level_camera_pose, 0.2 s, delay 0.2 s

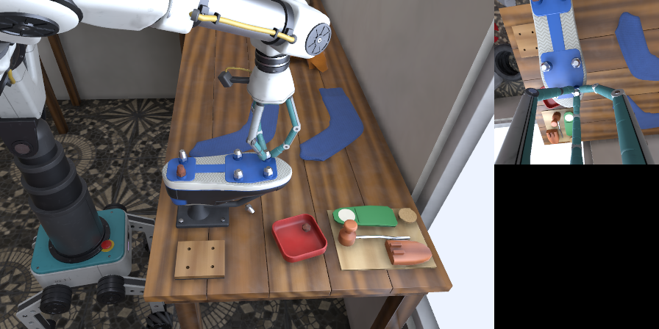R 47 539 594, 0 100 0, 57 0 82, 12, tips 0 -12 198, 11 6 199, -10 6 199. Base. Camera 710, 1 70 72, 100 -1 0
R512635399500600500557500582012t500500500i500500500m500500500 B500500500

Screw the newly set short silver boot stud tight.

R511634399500600500547500588011t500499500i501500500
